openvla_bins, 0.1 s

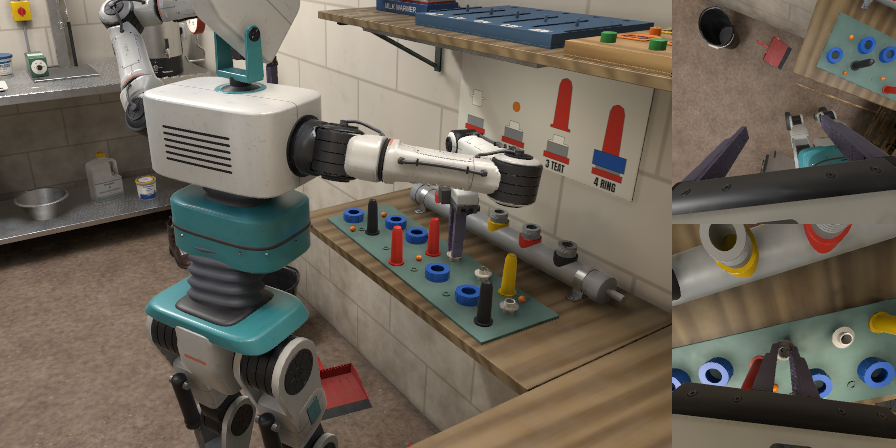R 280 59 1492, 1 91 42, 10 41 -90, 20. L -214 -295 1589, 1 91 42, 85 21 -49, 128. Base. Camera 718, -1 -91 -42

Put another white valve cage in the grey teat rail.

128 127 127 128 128 128 30 128 128 128 128 128 128 255 128 128 128
